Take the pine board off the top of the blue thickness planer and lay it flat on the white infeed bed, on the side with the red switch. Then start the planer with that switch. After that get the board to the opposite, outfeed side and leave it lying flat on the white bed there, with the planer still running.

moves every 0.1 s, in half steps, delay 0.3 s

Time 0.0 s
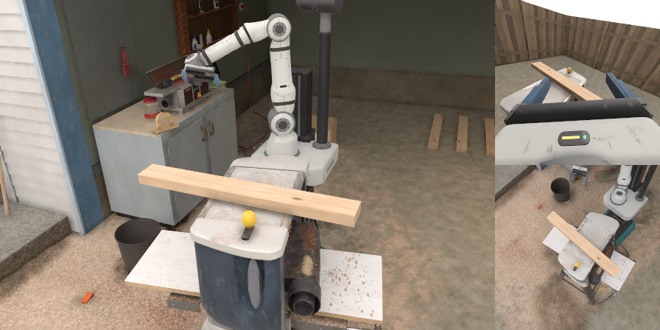C527 R449614644523507403406474476110e522579705

hold
R500502494500504498500
R500506484503510497500
R502510468506518491500
R504512451509526488500
R507516440512532486500
R508516436512534486500
R508518436512536484500
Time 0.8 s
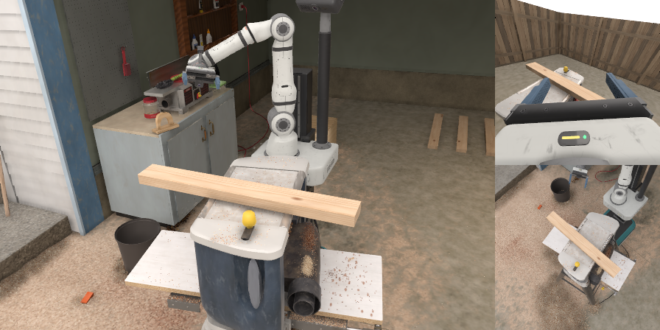C527 R449615639514509401404478484110e526579705

R505520437512538484500
R505522439512538484500
R504522441512536484500
R504524443511536482500
R504526443511538482500
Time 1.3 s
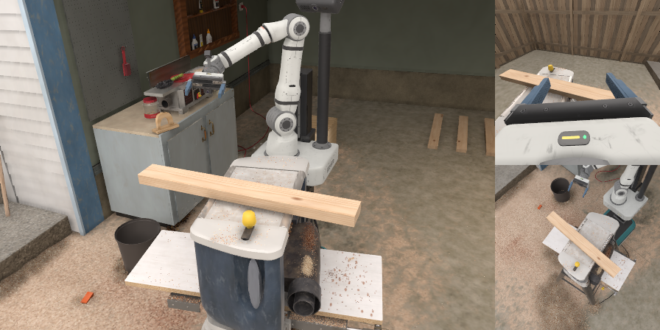C527 R450620623486519403401491512110e540580710

R505526446510538484500
R507526448510536484500
R509526449510536484500
R511526449508538484500
R513528450508538485500
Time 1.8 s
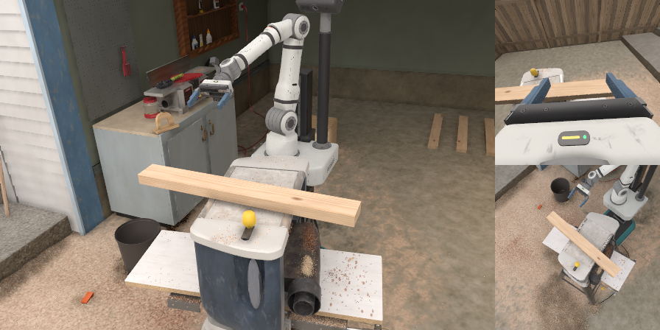C527 R452627607458533415411504546110e539581720

R515526450509538488500
R518526451509538488500
R522526452507538487500
R526528453507538489500
R528528453506540491500
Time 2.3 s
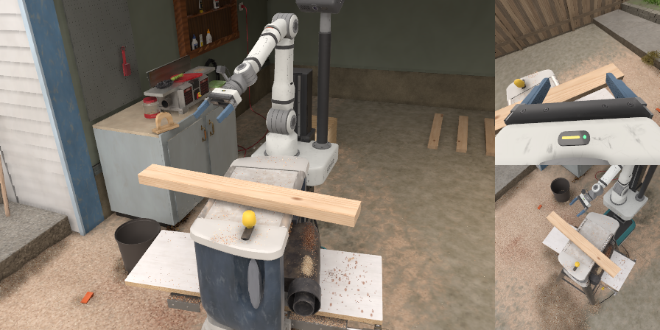C527 R455634594438545436432510572110e528579713

R530528454506540491500
R530528456506540491500
R529530458506538491500
R532532456506538491500
R532534456506540491500
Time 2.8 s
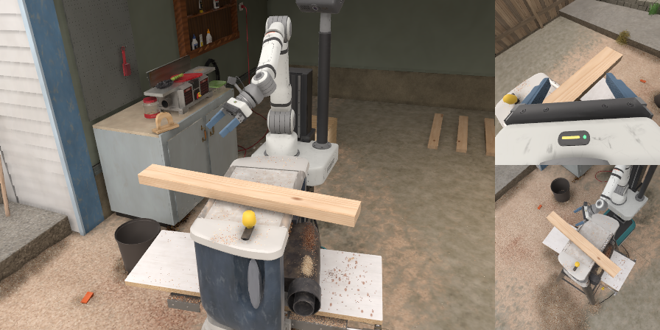C527 R462640584426553460458510590110e522579696

R532536454506540491500
R530538456504540493500
R530538456504540493500
R530538456504540493500
R530538454504538491500
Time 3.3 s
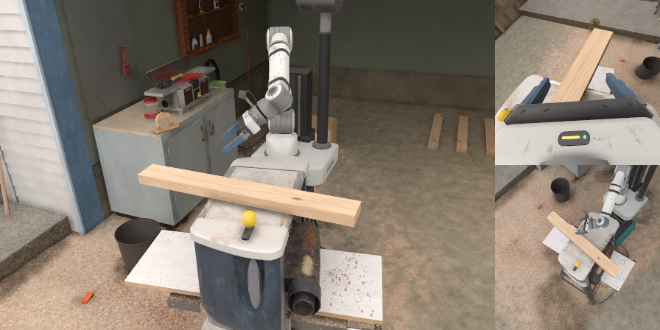C527 R471650571422562493496507600110e522587664

R532536456504538491500
R531532458504536493500
R529526466503530495500
R523518475503522497500
R513508489501512496500
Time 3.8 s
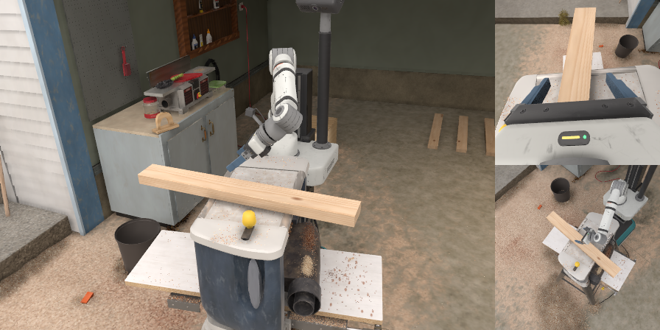C527 R478658561428567519527503596110e523599644

R505502495500504498500
hold
hold
R498502501
R493516502
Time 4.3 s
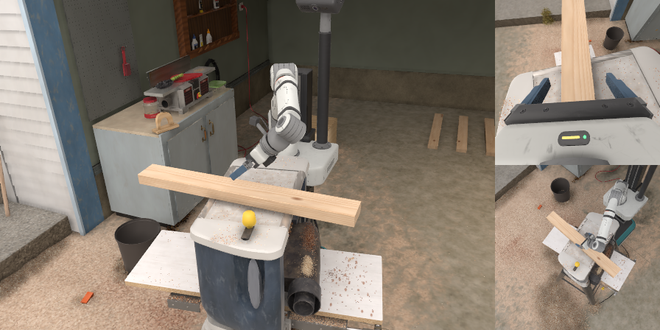C527 R482661557433568530540500592110e523610632

R489536503
R482564506500502500500
R478582507
R480580507
R486566505
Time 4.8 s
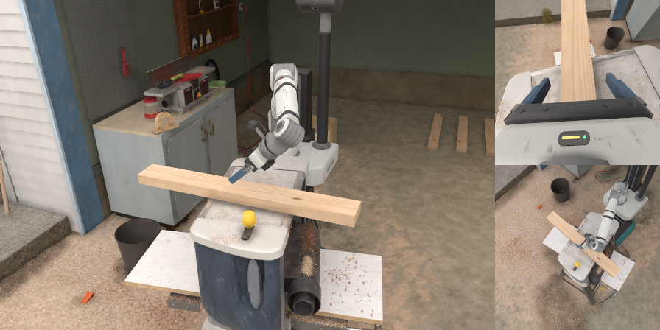C527 R480668557433568530540500591110e522611631

R495546503
R500532502
R500518500
hold
hold
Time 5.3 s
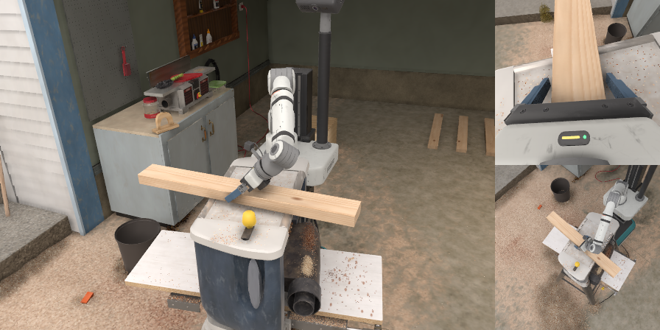C527 R477684558433568530541500591110e520614628

R500502500502500500460
R500502502501500502460
R500502502501500502460
R500502502501500502460
R500502502502500500460
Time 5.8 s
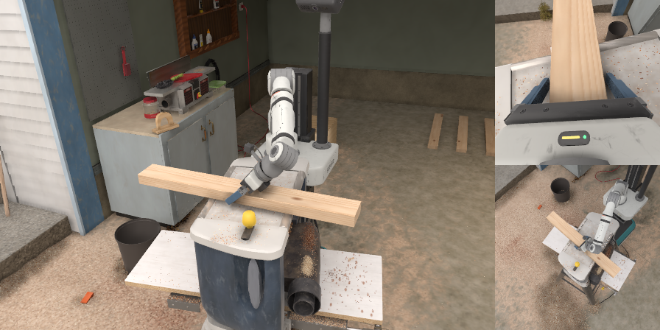C527 R477684558434569529541500591109e520614628

R500502502502500500460
R500502502502500500490
R500502502502500500490
R500496502502500500490
R500484502
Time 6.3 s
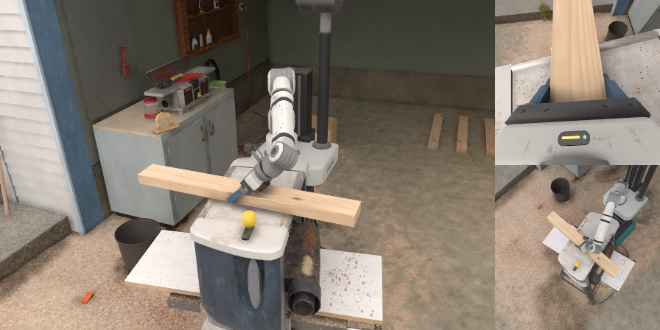C527 R477684558434569529541501591089e520614628

R500468500
R500446500
R502442500500500502500
R504446501
R504462501
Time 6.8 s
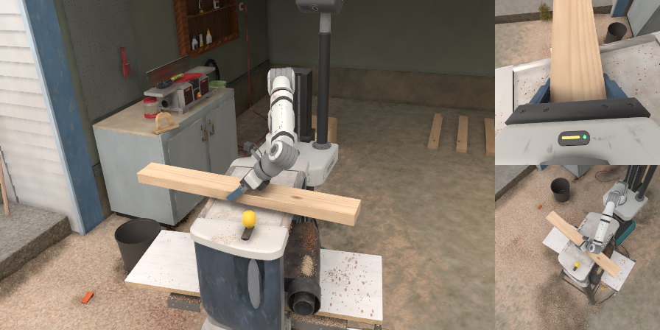C527 R477680558434568530541499591089e520613629

hold
hold
hold
hold
hold
